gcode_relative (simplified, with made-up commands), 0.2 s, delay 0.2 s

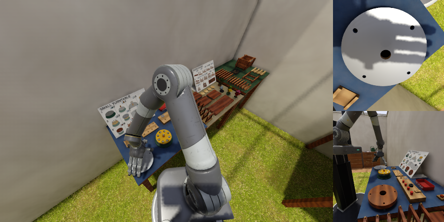R 308 310 883, -9 2 -100, -96 27 9, 152, tips 0 -118 157, 30 118 161, 0 117 161, -30 118 160. Base. Camera 18 150 1703, 66 -6 -75, -9 -100 0

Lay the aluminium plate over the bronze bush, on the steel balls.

G91 G1 X0.1 Y2.6 Z-18.5
M100 (index) 0.0 2.5 -1.8
M100 (middle) 0.0 0.6 -0.9
M100 (ring) 0.0 -0.1 -0.4
